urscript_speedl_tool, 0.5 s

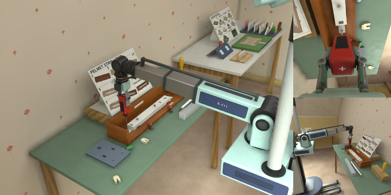R -169 885 1482, 0 100 -1, 76 -1 -65, 41. Base. Camera 1107, -3 50 86, 100 5 0

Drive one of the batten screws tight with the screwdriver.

speedl(in_tool([0.000, 0.000, 0.024, -0.02, -0.01, 0.00]), a=5)
rq_move(171)
set_base([0.000, 0.000, 0.000])
